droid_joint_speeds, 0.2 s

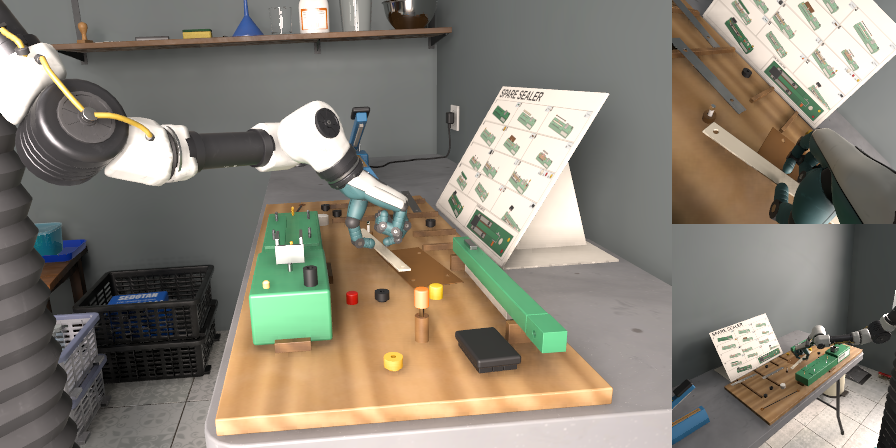R joints 12 25 72 2 -55 40, 484 -488 38, 0 0 -100, 78 -63 0, 6, tips 18 32 107, 18 61 108, 6 45 62, -10 43 56, -22 42 51. Torso joints 397. Base. Camera -225 -922 315, 78 57 -27, 58 -81 -5

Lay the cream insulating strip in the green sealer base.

[-0.15, 0.05, 0.56, -0.02, -0.46, 0.18, 1.00, 0.000, 0.000, 0.000, 0.000, 0.000, 0.000, 0.000, 0.000, 0.000, 0.000, 0.000, 0.000, 0.000, 0.000, 0.000, 0.000, 0.000, 0.000, 0.00]
